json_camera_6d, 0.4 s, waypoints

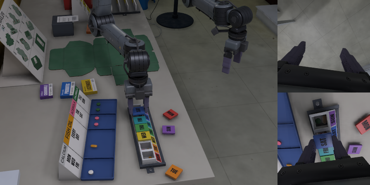R -2 62 1288, 0 81 59, 99 -10 13, 45. L 378 -113 1415, 0 81 59, 61 -47 64, 94. Base. Camera 1669, 0 -81 -59
{"right": {"position": [-0.002, 0.062, 1.288], "rotation": [-0.163, -0.581, 0.797, 0.987, -0.100, 0.129], "gripper": 0.045}, "left": {"position": [0.378, -0.113, 1.415], "rotation": [-0.796, -0.357, 0.490, 0.606, -0.468, 0.644], "gripper": 0.094}, "base": [0.000, 0.000, 0.000]}

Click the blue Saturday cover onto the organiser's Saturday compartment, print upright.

{"right": {"position": [-0.002, 0.065, 1.293], "rotation": [-0.165, -0.582, 0.796, 0.986, -0.099, 0.131], "gripper": 0.037}, "left": {"position": [0.379, -0.113, 1.414], "rotation": [-0.796, -0.356, 0.490, 0.606, -0.468, 0.644], "gripper": 0.094}, "base": [0.000, 0.000, 0.000]}
